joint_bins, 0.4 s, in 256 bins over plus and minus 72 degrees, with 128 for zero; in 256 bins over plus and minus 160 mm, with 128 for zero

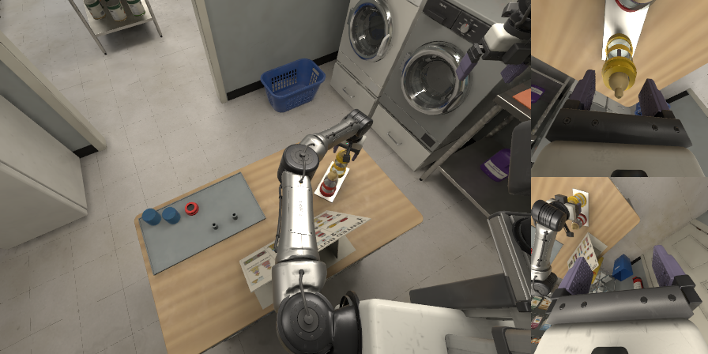R joints 129 16 -120 54 -50 99 -148, 622 -163 584, 0 0 -100, 0 -100 0, 94. L joints 82 10 -100 53 91 -77 -159, 659 69 167, 0 0 -100, 40 92 0, 69. Torso joints 553. Base. Camera 47 287 1002, 48 10 -87, 13 -99 -4

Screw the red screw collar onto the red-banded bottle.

128 128 128 128 128 128 128 255 134 147 126 154 128 127 155 187 129 128 128 128
